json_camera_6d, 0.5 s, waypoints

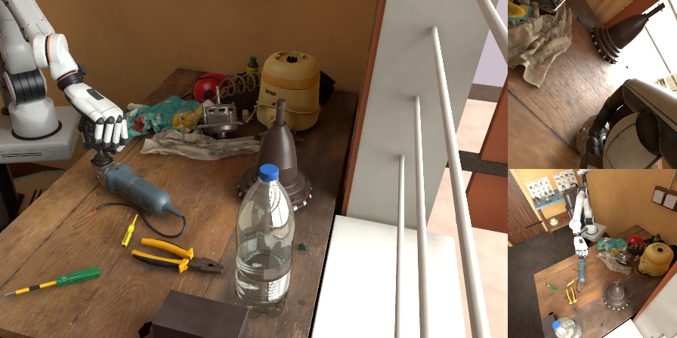R -401 -36 1250, -11 94 31, 97 17 -17, 0, tips 24 56 155, 26 77 157, 9 62 94, -14 58 83, -31 58 75. Base. Camera 1511, 3 -83 -56
{"arm": {"position": [-0.401, -0.036, 1.250], "rotation": [0.216, -0.284, 0.934, 0.971, 0.168, -0.173], "gripper": 0.000, "thumb": [0.024, 0.056, 0.155], "index": [0.026, 0.077, 0.157], "middle": [0.009, 0.062, 0.094], "ring": [-0.014, 0.058, 0.083], "little": [-0.031, 0.058, 0.075]}, "base": [0.000, 0.000, 0.000]}

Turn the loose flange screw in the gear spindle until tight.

{"arm": {"position": [-0.400, -0.037, 1.249], "rotation": [0.110, -0.296, 0.949, 0.991, 0.106, -0.081], "gripper": 0.000, "thumb": [0.024, 0.055, 0.155], "index": [0.026, 0.079, 0.157], "middle": [0.009, 0.062, 0.095], "ring": [-0.014, 0.057, 0.083], "little": [-0.030, 0.058, 0.075]}, "base": [0.000, 0.000, 0.000]}
